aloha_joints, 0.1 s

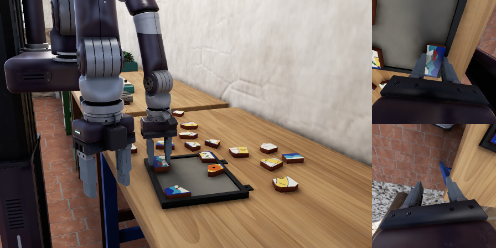R joints 83 22 43 103 -1 13 -21, 98 -497 145, 0 1 -100, 88 48 0, 58. L joints -61 56 28 81 0 15 151, 255 -160 40, 0 0 -100, -100 -2 0, 38. Torso joints 871. Base. Camera 84 -1089 431, 25 92 -29, 97 -26 1
[-1.059, 0.969, 0.497, 1.406, 0.008, 0.269, 2.638, 0.41, 1.448, 0.387, 0.750, 1.789, -0.012, 0.223, -0.366, 0.62, 0.871, 0.000, 0.000, 0.000]

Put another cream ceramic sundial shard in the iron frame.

[-1.063, 0.967, 0.497, 1.408, -0.006, 0.267, 2.656, 0.57, 1.449, 0.387, 0.750, 1.789, -0.011, 0.223, -0.366, 0.62, 0.871, 0.000, 0.000, 0.000]
